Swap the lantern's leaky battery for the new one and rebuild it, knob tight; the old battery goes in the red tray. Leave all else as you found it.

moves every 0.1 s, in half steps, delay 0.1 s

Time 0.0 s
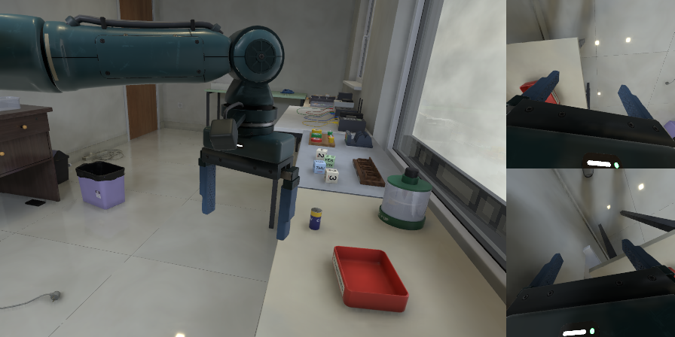C519 R575567274500600501413500549110e562539204 L499556343499600500413500549110e428504317

hold
B501501503
B504504510
B508507519
B513511529
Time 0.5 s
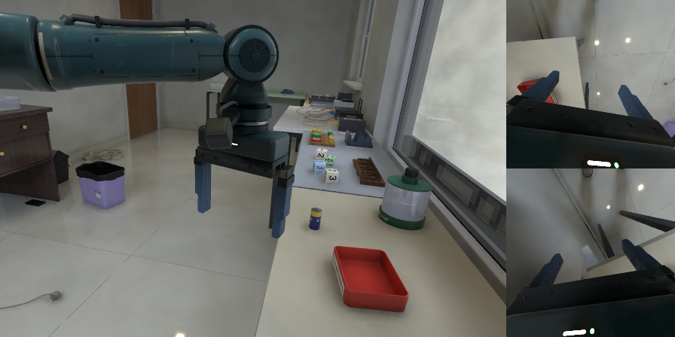C519 R573566278500600501411500546110e561539209 L495556345499600500411499546110e425504317

B517515539
B520518548
B523521555
B526524562
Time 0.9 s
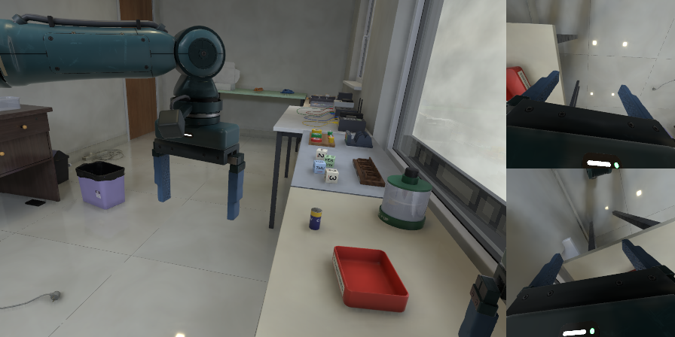C519 R563567296500600501407500536110e560539223 L478556354499600500407499536110e414504318

B528527568
B530529573
B531530577
B532531580
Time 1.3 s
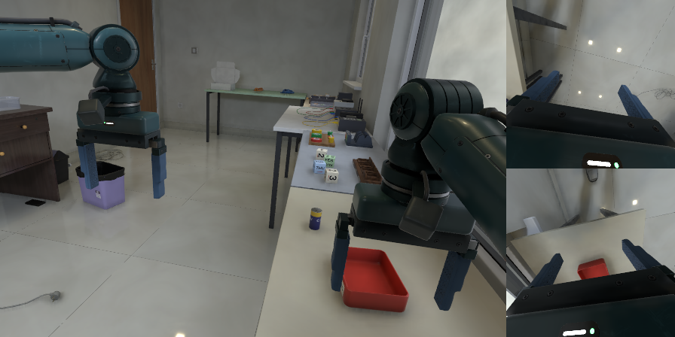C519 R539567326500600500401500516110e552539252 L444556365499600500401500516110e390504317

B533532582
B534533582
B533532581
B532531578
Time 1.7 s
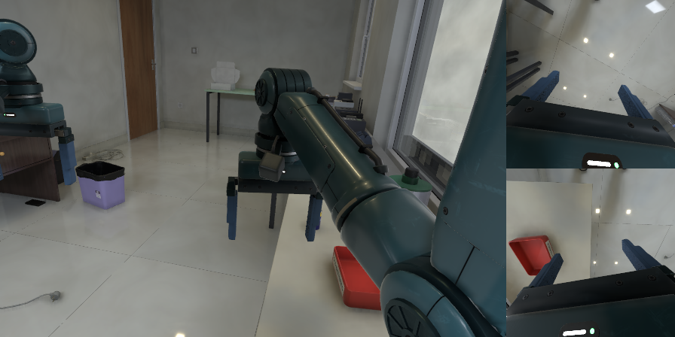C519 R500567357500600500401500488110e530539293 L398557368500600500401500489110e356504306

B530529575
B528528571
B526525565
B524522558
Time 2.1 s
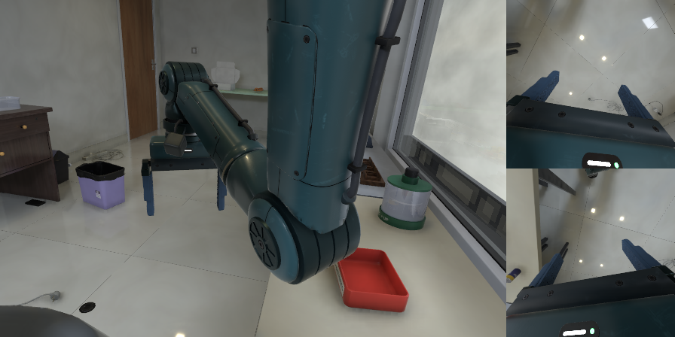C519 R469567371500600500405500469110e513539311 L366557362500600500405500470110e339504295

B521519550
B518516543
B514513534
B510509524
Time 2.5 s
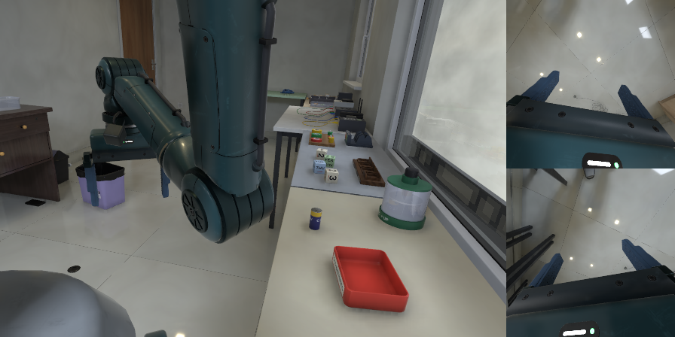C519 R443567378500600500410500456110e494539326 L343557354500600500410500456110e325504283

B506505514
B504502504
B506500494
B513499484
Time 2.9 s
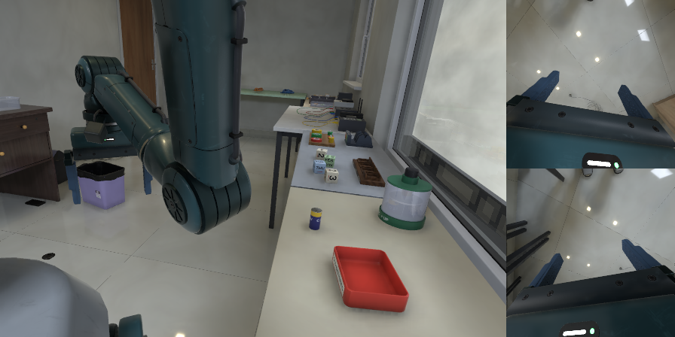C519 R437566379500600501411500453110e488539330 L338556353500600500411500454110e320504280

B521499475
B530499466
B538498457
B545498448
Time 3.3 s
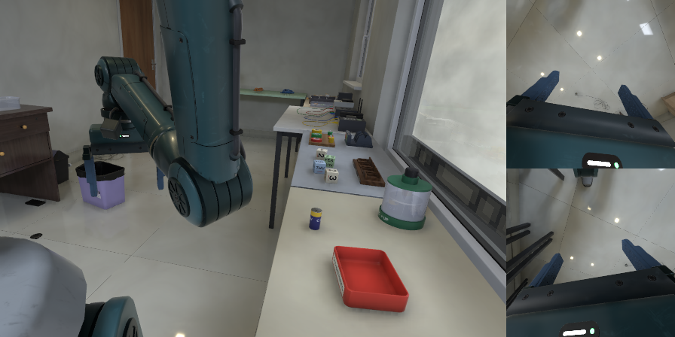C519 R442566388500600501408500461110e488539334 L340556370500600500408500461110e318504295

B551497441
B557496435
B561495430
B565495425
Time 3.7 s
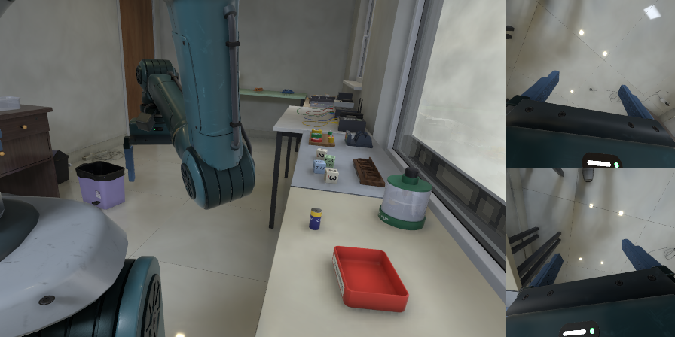C519 R454566407500600501402500478110e490539345 L351556407500600500402500478110e315504335

B568495421
B570494419
B570494418
B570494418
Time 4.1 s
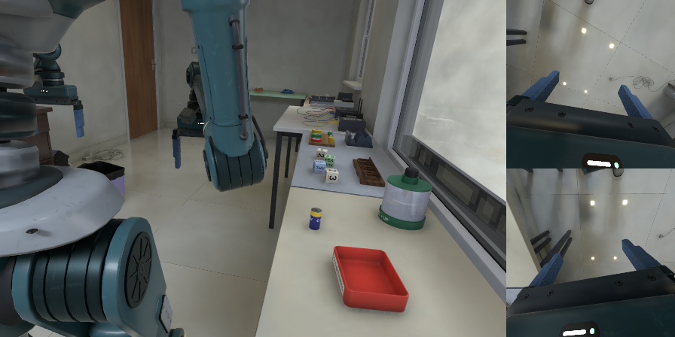C519 R477567430500600501400500505110e496539362 L378557458500600500400500505110e326504404

B569494419
B568494421
B565495425
B561495430
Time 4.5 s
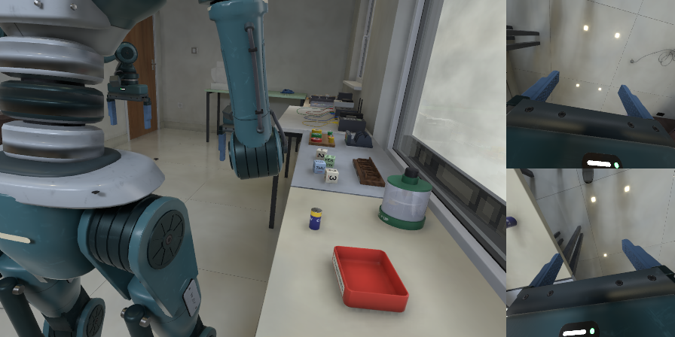C519 R500567443500600500403500525110e503539371 L409557491499600500403500526110e343504443

B556496435
B550497442
B543498449
B536498458
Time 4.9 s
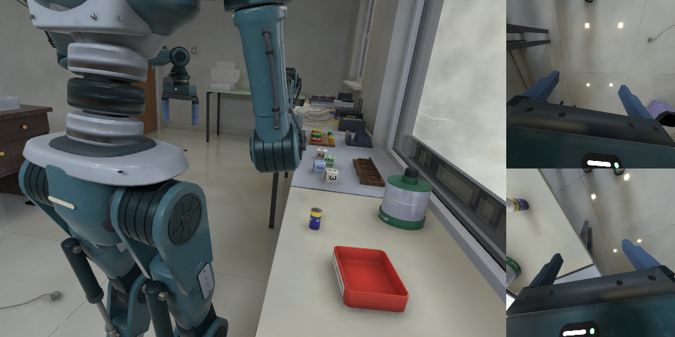C519 R524567452500600500410500544110e514539382 L444557517499600500411499545110e375504488

B529499466
B521499475
B513500485
hold
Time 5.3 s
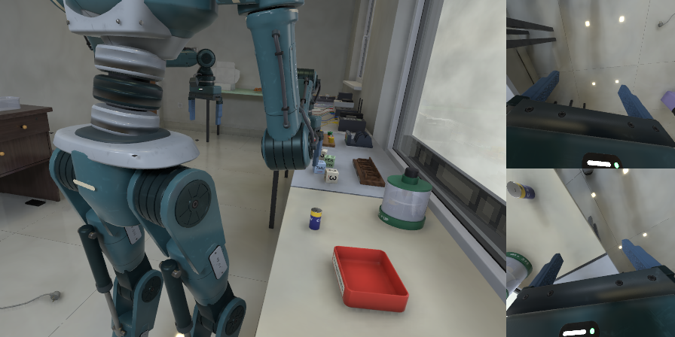C519 R534567453500600500414500551110e518539384 L460557525499600500414499552110e388504501

hold
hold
hold
hold
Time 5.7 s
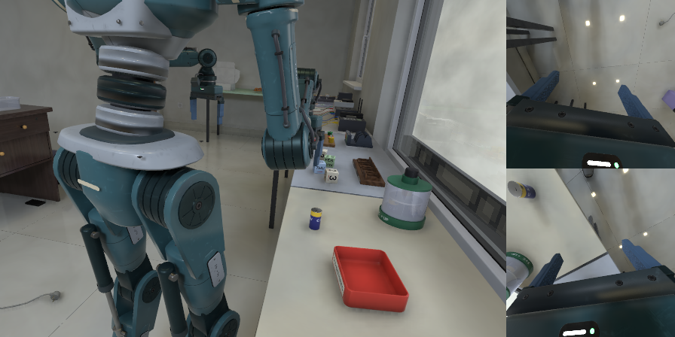C519 R533566453500600501414500551110e518539384 L459556525499600500414499552110e388504501

R504476501500506500500e577478488
R510454497500512500460e622460484
R520452490500524500460e608456488
R528460488500540500460e576464490
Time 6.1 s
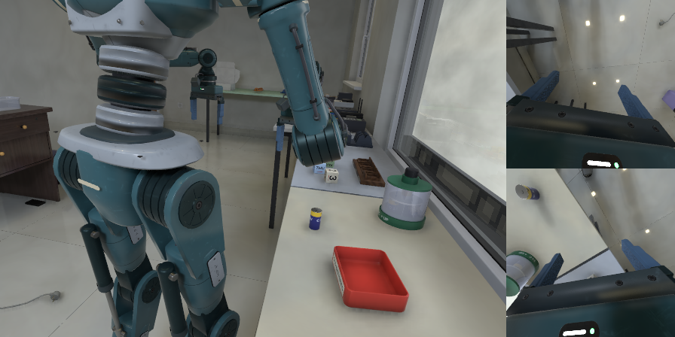C519 R535561453501600501418500557104e531535383 L459556525499600500414499552110e388504501

R545468482500566500460e558470485
R562476475501588502462e545474476
R575484472501604502500e547466467
R579492471498610501500e556456460
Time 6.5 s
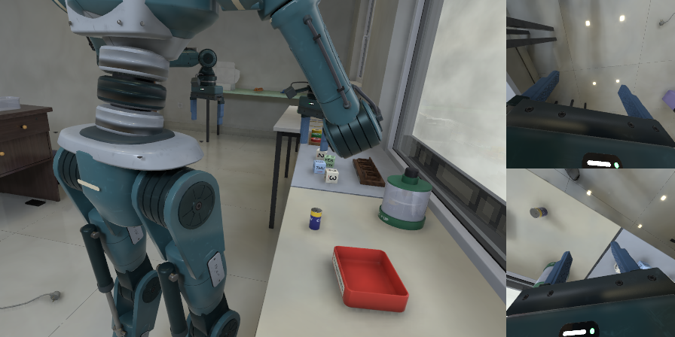C519 R545554449500600501458499591068e544528379 L459556525499600500414500552110e388504502

R579496471500612500500e561446457
R579498471500612500500e560440455
R579496471500612500500e557434456
R579496469500614500500e536452465
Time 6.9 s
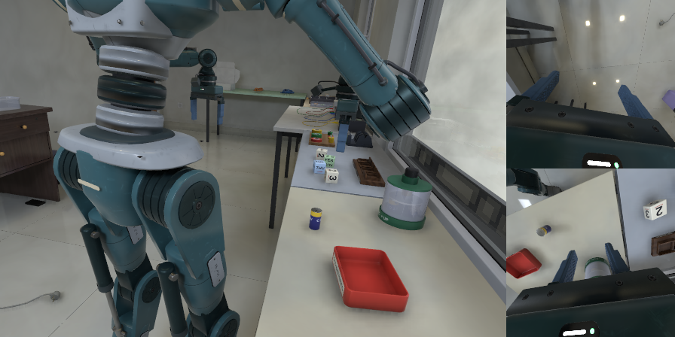C519 R565553442500600500547500588052e559514368 L459556525499600500414500552110e388504502

R579496471499614498500e512480476
R577498471499612498500
R579498471500612500500
R577498469500612500500
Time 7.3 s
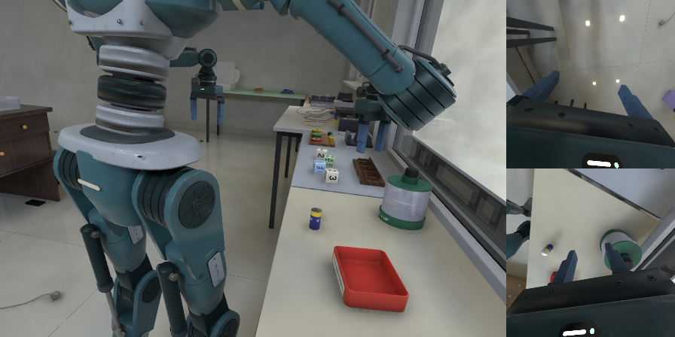C519 R582553435500600500597500523052e560512365 L459556525500600500414500552110e388504502

R571496473499604498500e488518509
R570496475499596498500e462550543
R561498480499584498500e440570576
R543502482500568500500e442558586
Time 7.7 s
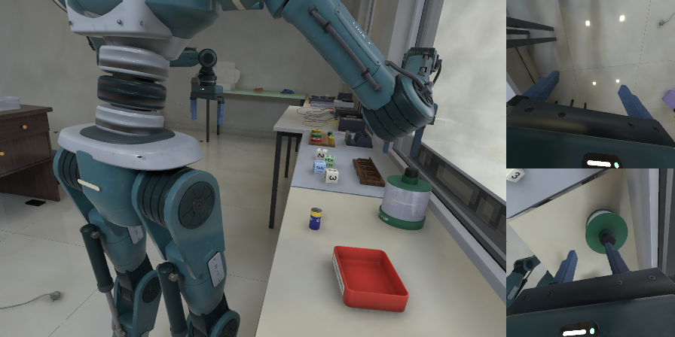C519 R595552431500600501592501460052e557517368 L459556525499600500414500552110e388504502

R526502487498542499500e463532562
R511500493498516499500e485512529
hold
hold
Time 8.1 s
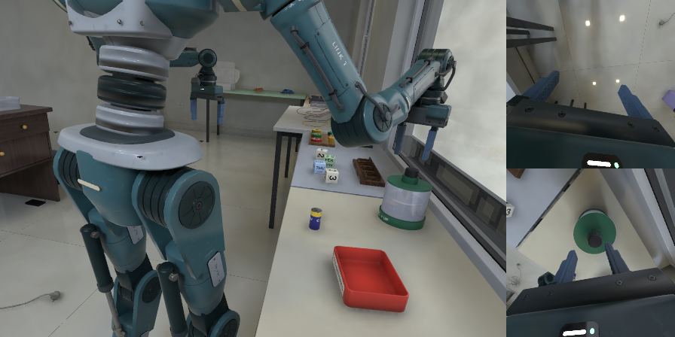C519 R600552428500600500578500437052e548525381 L459556525499600500414500552110e388504502

hold
hold
R504504499500474500500
R508506498500446500500
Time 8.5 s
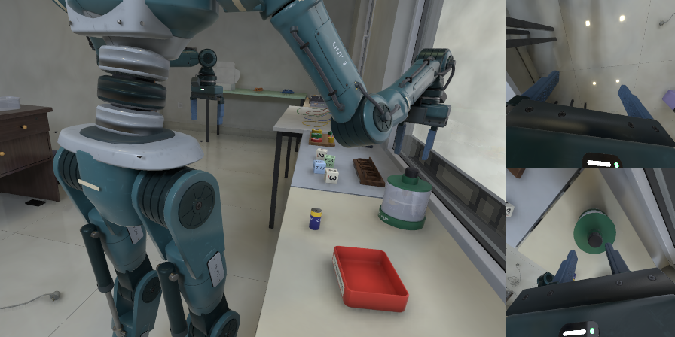C519 R600552429500600500580500439052e548525381 L459556525499600500414500552110e388504502

R510508497500430500500
R510512497500426500496
R507524496500436500500
R505536497500454500500
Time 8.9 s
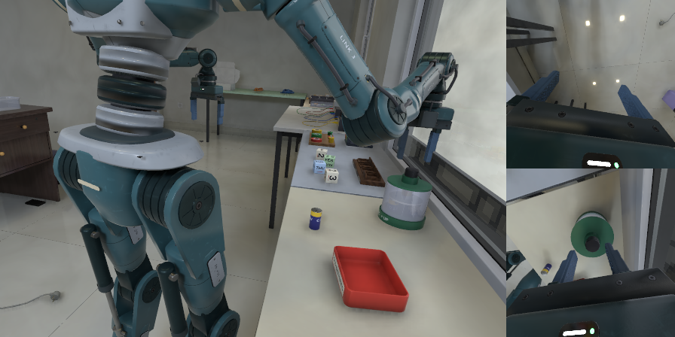C519 R602555428500600500600500490048e552522376 L459556525499600500414500552110e388504502

R504544499500474500500
R502544499502492499460
R500528500502500499460
R500510500500500500460
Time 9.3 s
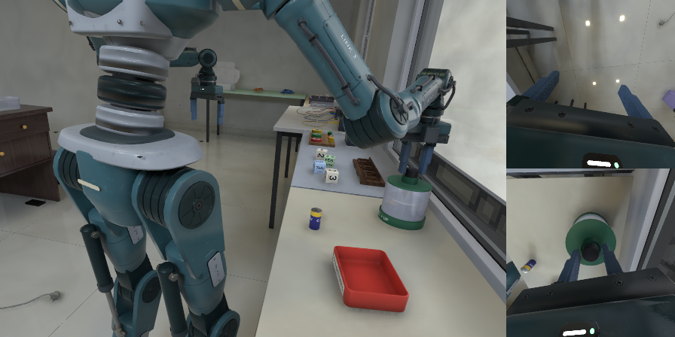C519 R603564428500600500600500502031e551523374 L459556525499600500414500552110e388504502

hold
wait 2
R500508500500498500500
R500514500500492500500
R500516500500478500500
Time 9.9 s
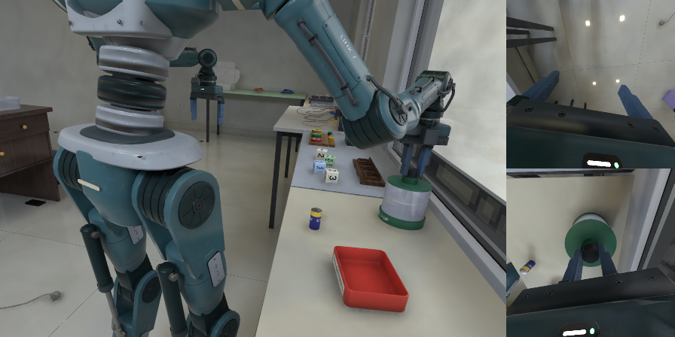C519 R603564428500600500600500502029e551522374 L459556525500600500414500552110e388504502

R500516500500466500500e509492485
R500516500500462500500
R500516500500462500500
R500516500500460500500
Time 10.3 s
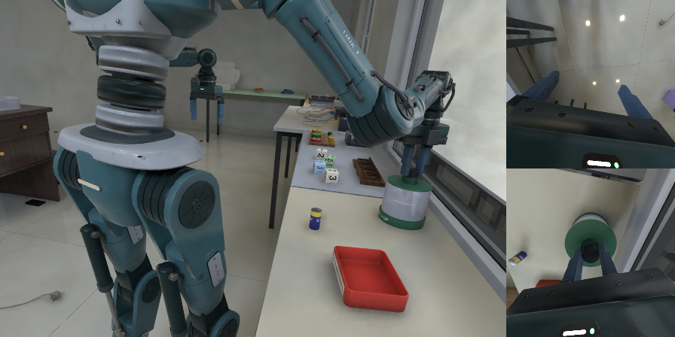C519 R603564428500600500598499522029e553521372 L459556525500600500414500552110e388504502

R500516500500464500500
R500516500500476500500
hold
hold
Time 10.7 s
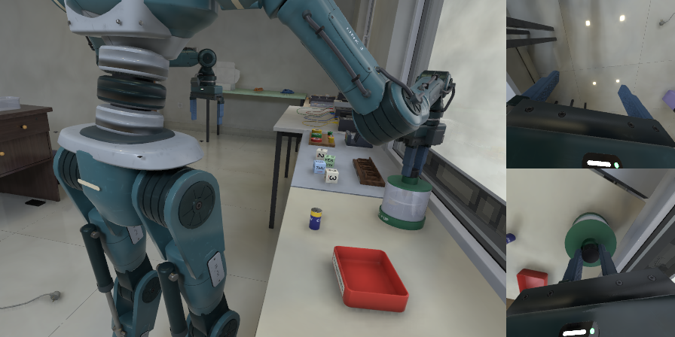C519 R603564428500600500590499544029e554519371 L459556525500600500414500552110e388504502

R500508500500484500500
R500502500500462500500
R498500501500430500500
R498500501500404500500
